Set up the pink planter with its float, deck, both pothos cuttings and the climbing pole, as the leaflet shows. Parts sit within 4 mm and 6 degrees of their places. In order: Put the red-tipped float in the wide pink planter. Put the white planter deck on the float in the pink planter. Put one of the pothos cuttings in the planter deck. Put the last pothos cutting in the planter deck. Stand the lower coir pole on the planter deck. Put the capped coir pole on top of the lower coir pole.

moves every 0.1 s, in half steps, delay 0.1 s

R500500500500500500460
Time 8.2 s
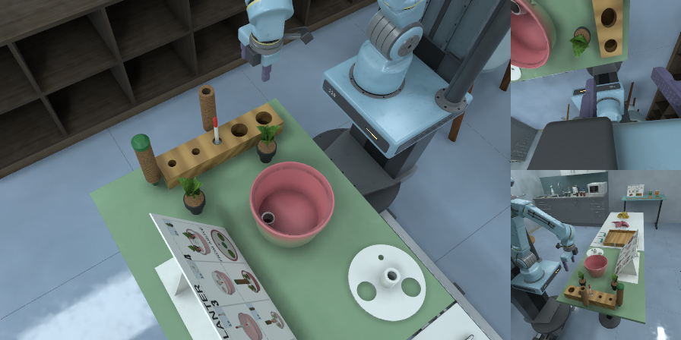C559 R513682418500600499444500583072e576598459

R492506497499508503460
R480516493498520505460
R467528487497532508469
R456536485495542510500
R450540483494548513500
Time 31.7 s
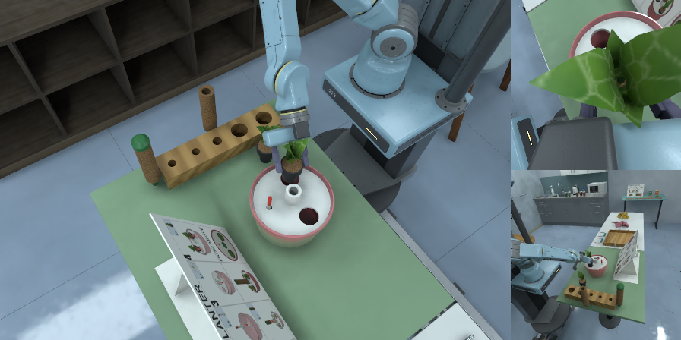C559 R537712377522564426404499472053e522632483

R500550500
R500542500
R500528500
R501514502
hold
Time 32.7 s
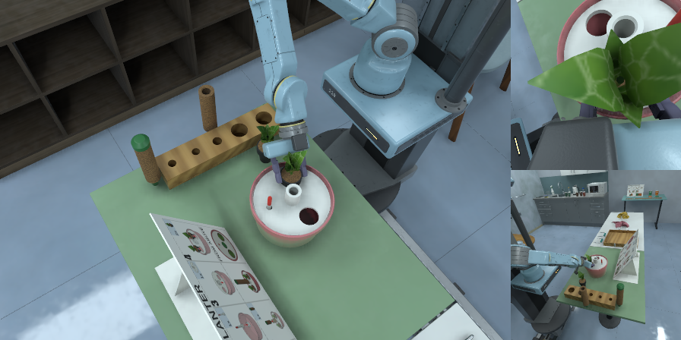C559 R537722377522564426404500472053e516639479

R500500500
hold
R500500500500500500510
R500500500500500500512
hold
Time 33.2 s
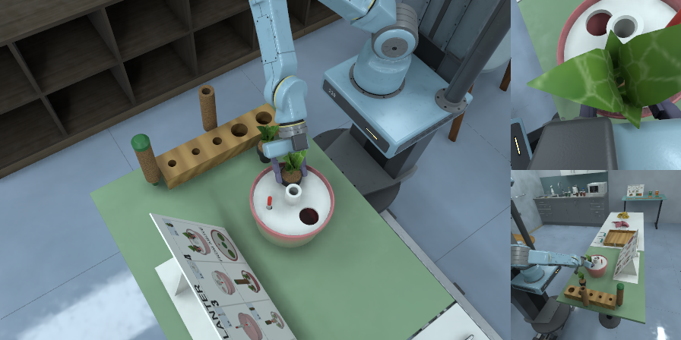C559 R537722377522564427404500471055e516639479

hold
hold
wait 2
R498484518
R497466537
R494444550
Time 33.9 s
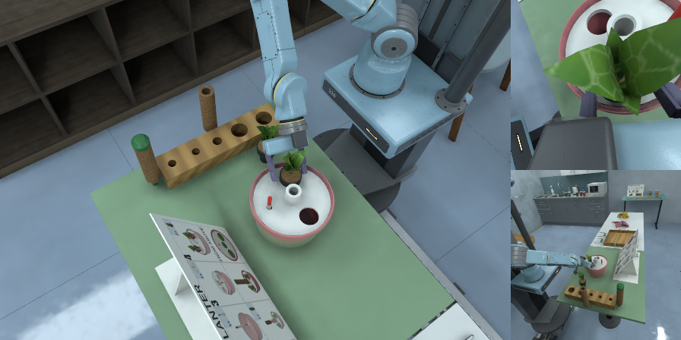C559 R537721378522564427404501471064e517638481

R492432546500504500500
R491428531500520500500
R492438514500538500500
R493458503500546500500
R493478503500550500500
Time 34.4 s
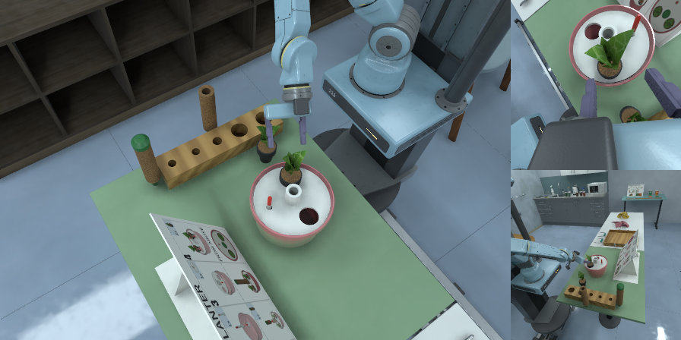C559 R535703388507564424400500491064e531624494

R490490502499552498500e561444459
R491496504500550500500
R490500506500550500500
R491500505500552500500
R490500508500552500500
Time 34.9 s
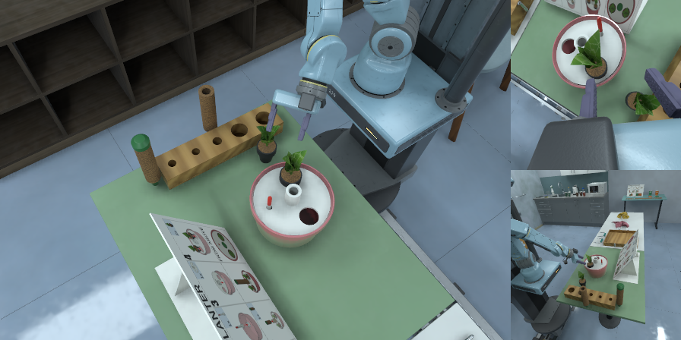C559 R533700390475564427406501533064e549608482

R493500509501552502500
R493498509501552502500
R493498509500550500500e544486447
R491498510500550500500e527496453
R491500510500552500500e519500454
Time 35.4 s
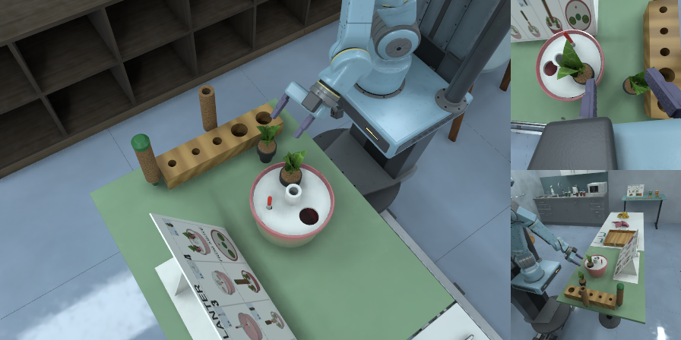C559 R530700392441564450436501577064e565601465

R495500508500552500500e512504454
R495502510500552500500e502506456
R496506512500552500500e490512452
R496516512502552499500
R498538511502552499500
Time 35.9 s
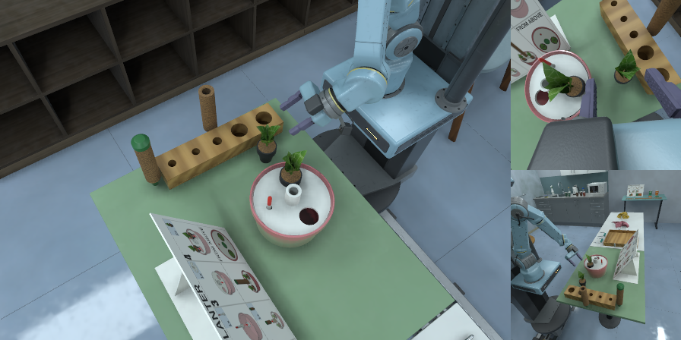C559 R529701396425564483479501598064e567602454

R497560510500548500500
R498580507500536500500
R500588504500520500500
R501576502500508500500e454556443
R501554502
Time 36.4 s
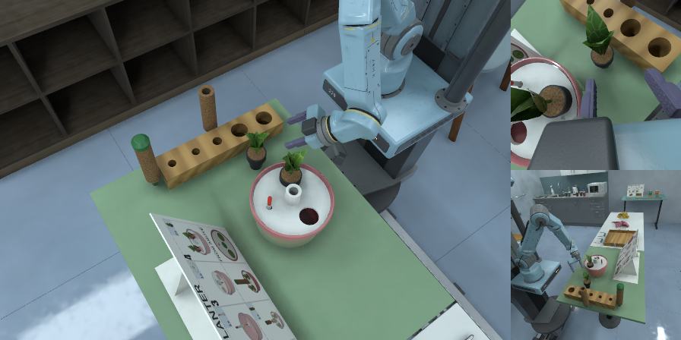C559 R528720398423564509512501599064e555614433

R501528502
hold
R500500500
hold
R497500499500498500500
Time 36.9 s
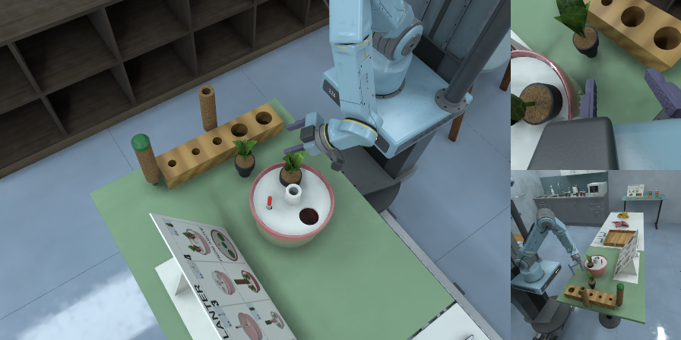C559 R529725398423564509512501599064e551620427

R492502497500488500500
R484504498501476502500
R477504496500464506500
R471506492499456509500e462510528
R470506490499454509500e453514538
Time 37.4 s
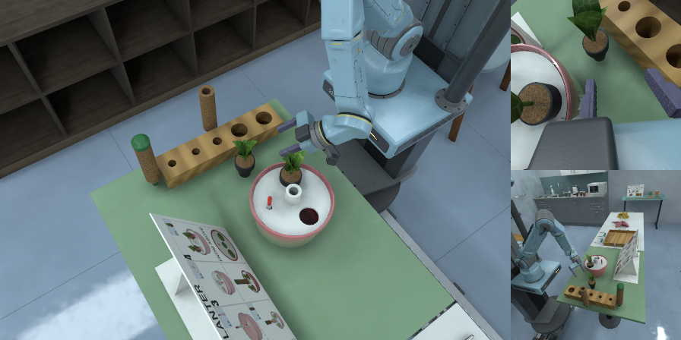C559 R524726397421561493491500600064e548620430

R471506492498454507500e452514542
R479504495498464505500e463512538
R486504497497474503500
R495504498499486503500
hold
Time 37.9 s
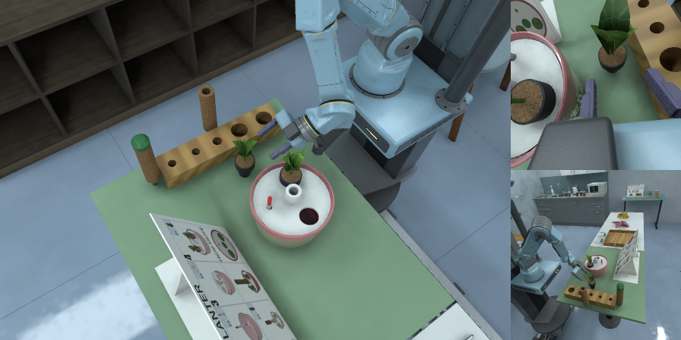C559 R519727395425557467460501592064e537624440

hold
hold
R478512494500498500500
R458526486500494500500
R449534484500494500500
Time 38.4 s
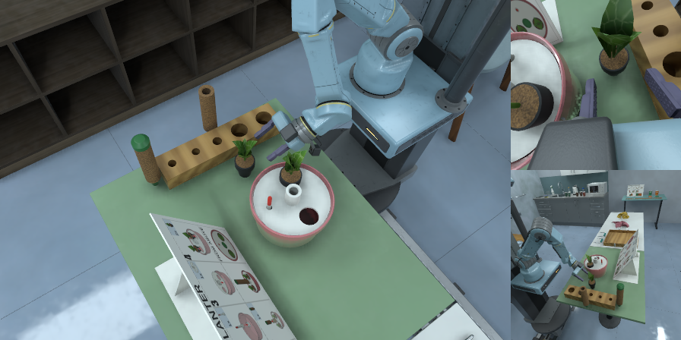C559 R515729394425556465457500590064e535625441

R453532484500496500500
R458528486e467532509
R466522490
R483512494
hold
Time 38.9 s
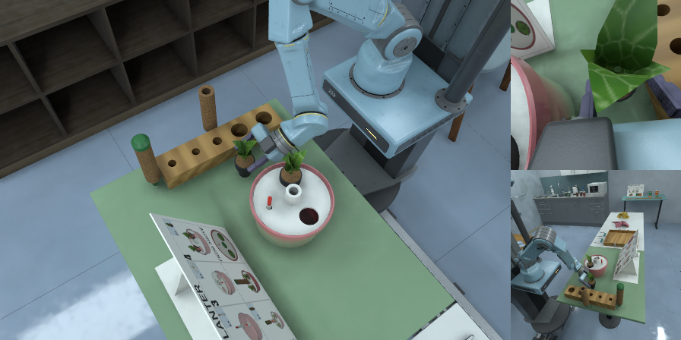C559 R504737390426557463455500589064e526634442

hold
hold
R500500500500500500488
hold
hold
hold
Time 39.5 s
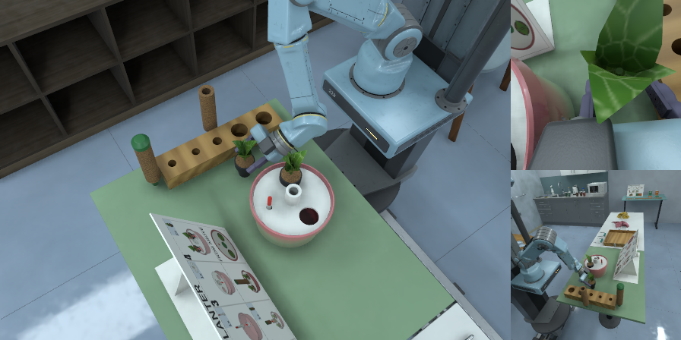C559 R504737390426557463455500589053e526635442

hold
hold
R500474500
R500446500
R503422501
R500406500e569420540
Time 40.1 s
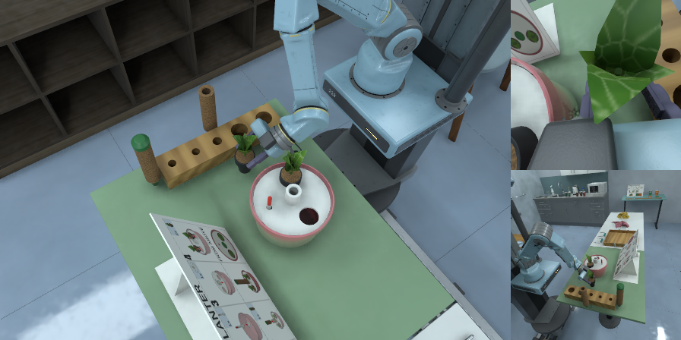C559 R504729390426557463455500589053e530629444

R503396497500502500500e581418542
R505396492500504500500e592424533
R509394484500506500500e599430523
R514396480500508500500e598442515
R521404470500514500500e590456506
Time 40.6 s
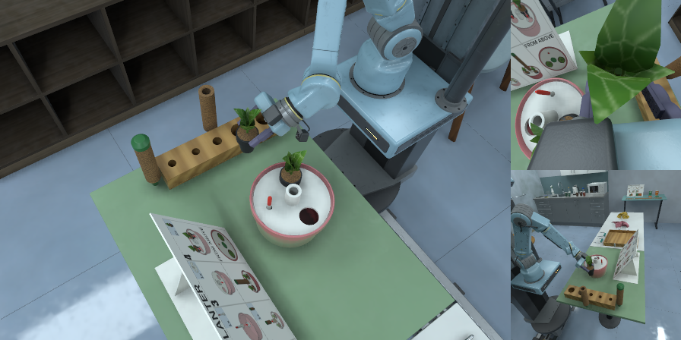C559 R506701388425557465458501591053e553608453

R528410461500518500500e576470496
R532420451500522500500e554484483
R538434444500526500500e529496469
R547452434500532500500
R555466427500536500500
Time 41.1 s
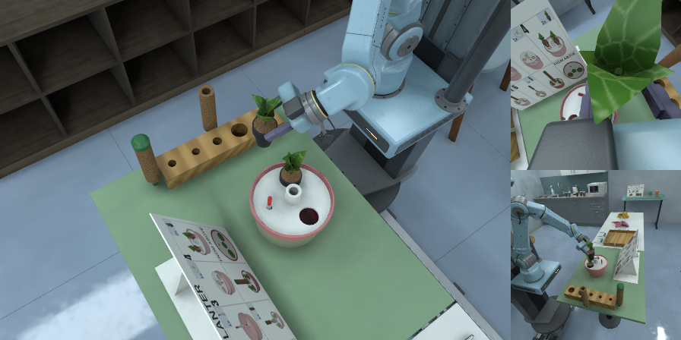C559 R515679375420557481477501597053e570601451

R559484421500536500500
R559498421500536500500
R557520426502536499500
R554544430502534499500
R543570445500526500500
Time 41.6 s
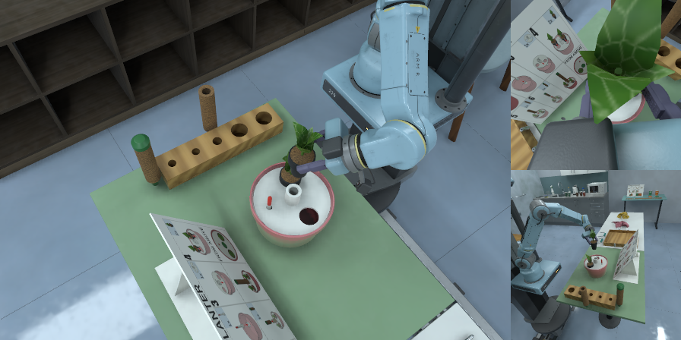C559 R531679355419558509511500599053e571611426

R530588462499518503500
R515596479501510502500e491556439
R508600488500504500500
R501582497
R502558499
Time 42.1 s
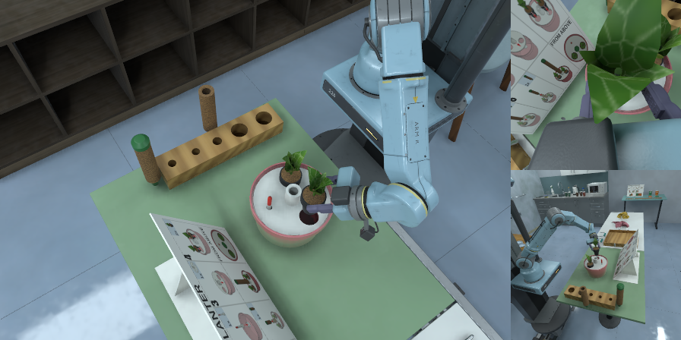C559 R537703347420557519523500597053e571627405

R500532500
hold
R501500502
hold
hold
R500502500
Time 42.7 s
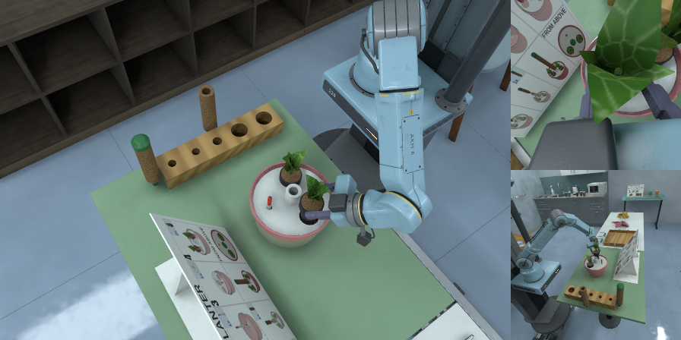C559 R537709347420557519523500597053e570630402

R502514499499508498500
R502530499499514498500
R502544499502510499500
R501550502
R500542500500500500500
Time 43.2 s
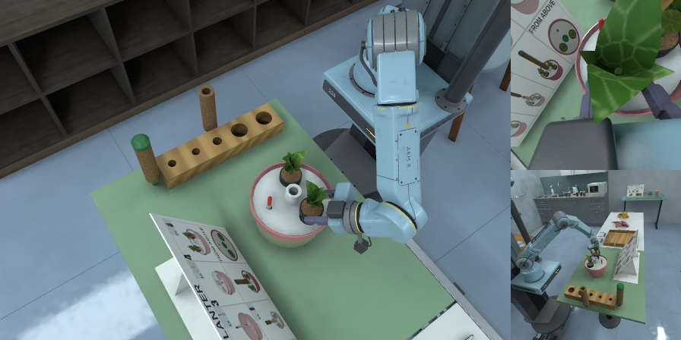C559 R538716347422558524529500596053e570634399

R500528500
R500514500
hold
hold
R500500500500500500511
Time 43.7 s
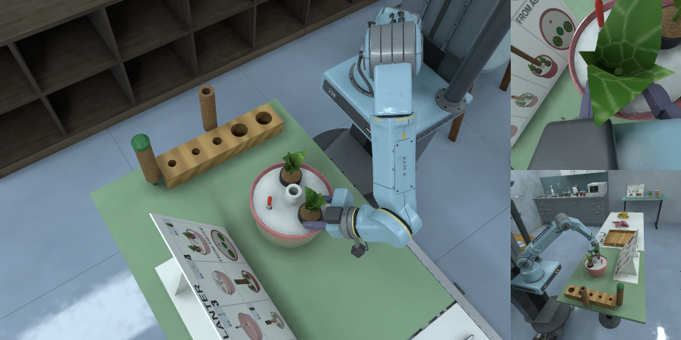C559 R537722347422558524529500596053e570638396

hold
hold
hold
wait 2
R520484490
R539466478e521492498
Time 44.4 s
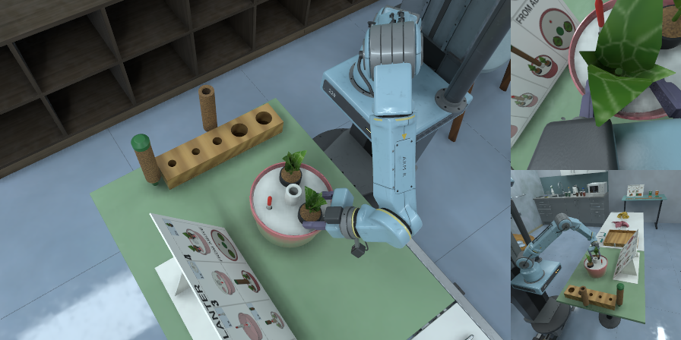C559 R537722347422558524529500596064e570638396

R548444475
R540426482
R522406491
R493398503500502500500
R463404515499504498500
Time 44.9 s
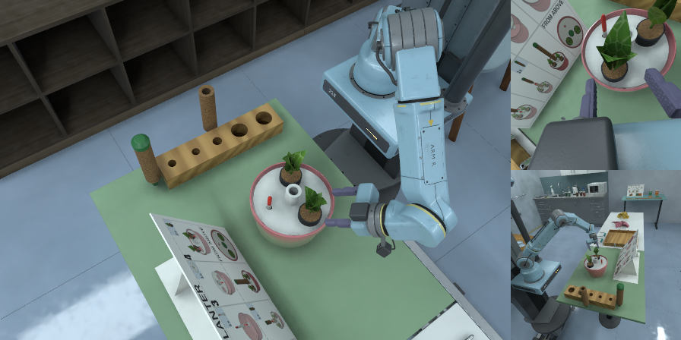C559 R547704342422558524529500596064e577631399

R443420524499506498500
R421446533499508496500e458474542
R406476541499510496500
R400498547499510496500
R406506550499508496500
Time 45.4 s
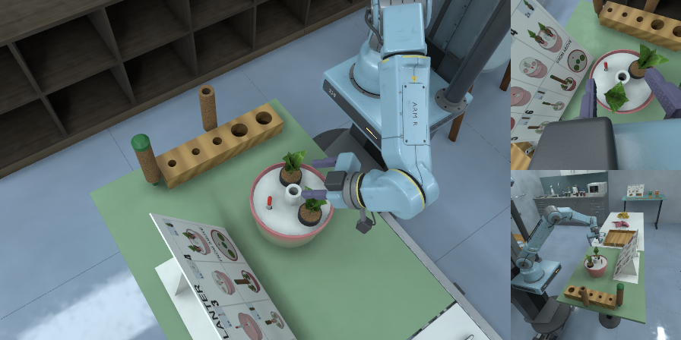C559 R530687350425560528535500594064e570623410

R407508558498510494500
R411508565498510494500
R417508573499510496500
R424508581498510494500e460488552
R435508586498510494500e464486555
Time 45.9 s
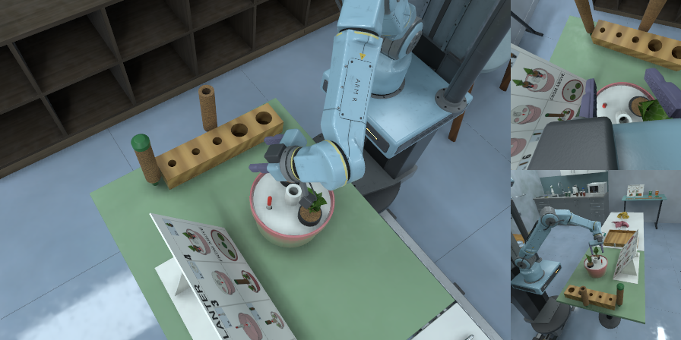C559 R507688364430563533543500590064e558620420

R441508590496510495500
R449508595497510497500
R456508601499510496500
R463510604498510494500
R468512605498510494500
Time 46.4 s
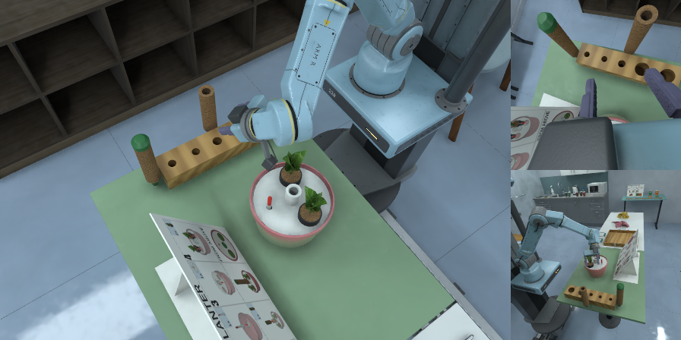C559 R491691389436567538551500586064e552615436

R472516603499510496500
R476526593499510496500
R484536564e482500531
R492540535499504498500
R498528511
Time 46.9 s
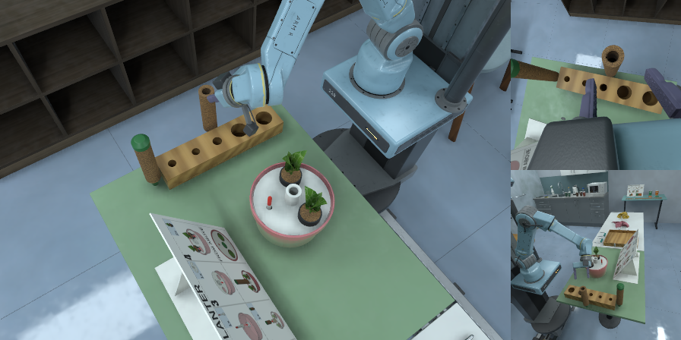C559 R482697416442570542558500581064e549612448

hold
R500500500
hold
R496502501
R485516510
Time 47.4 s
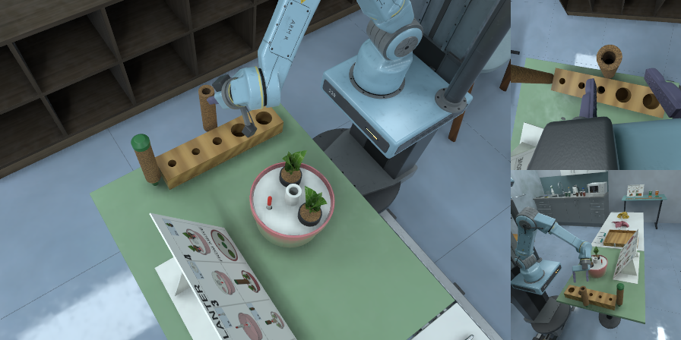C559 R482701418443571542559499581064e547613448

R473534519498500501500
R467544526
R470542527
R473536525
R478528521
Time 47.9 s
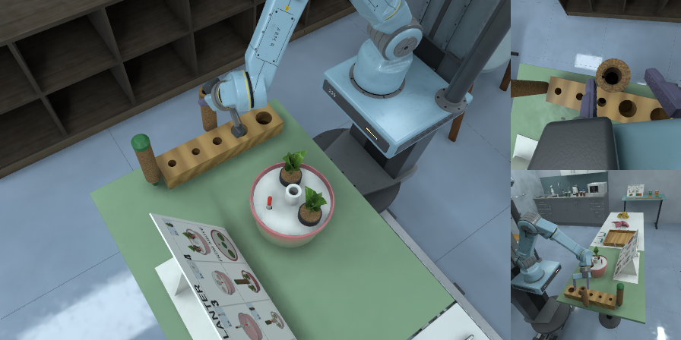C559 R475710424443571542559500580064e541617449

R489516511
R497504503
hold
hold
R500500500500500500466
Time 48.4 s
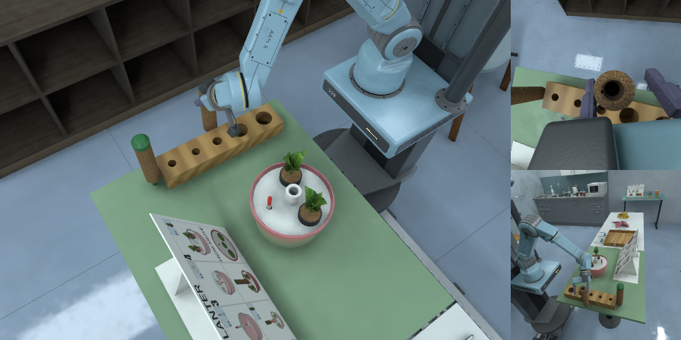C559 R472713426443571542559500581064e538619449

hold
hold
hold
hold
hold
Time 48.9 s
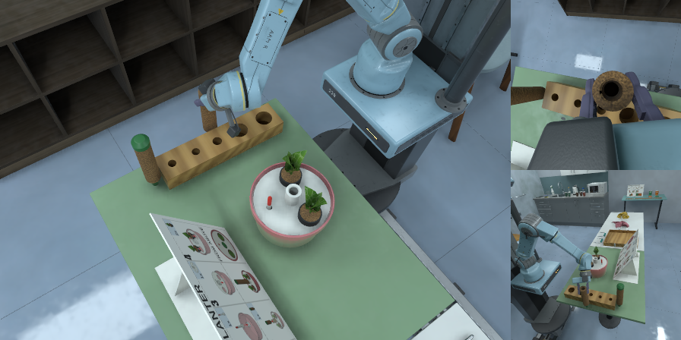C559 R472713426443571542559500581039e539619449

hold
hold
R500474500
R499442498
R501414497
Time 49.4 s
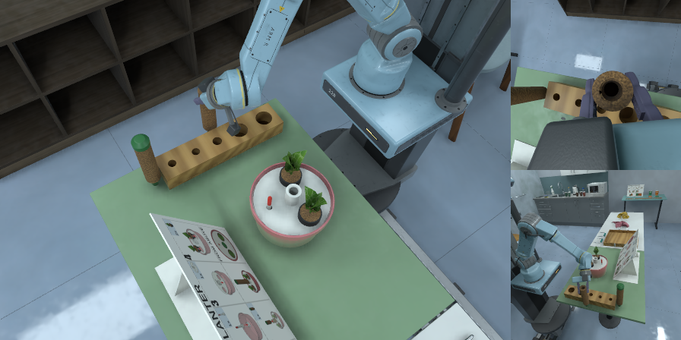C559 R472709426443571542559500581038e539618450

R502400493500498500500
R504396477501494502500
R507400458501492502500e536476510
R511420434500488500500
R514440415500484500500
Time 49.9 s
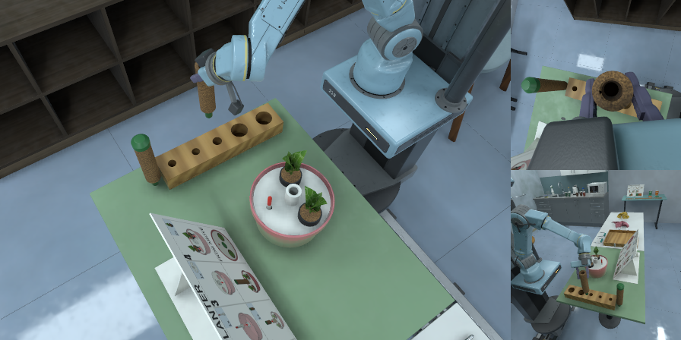C559 R474683419441571539555501583038e551609454

R520464398500480500500
R526482391500478500500
R534490394500478500500
R546490398500476500500
R558488402500474500500
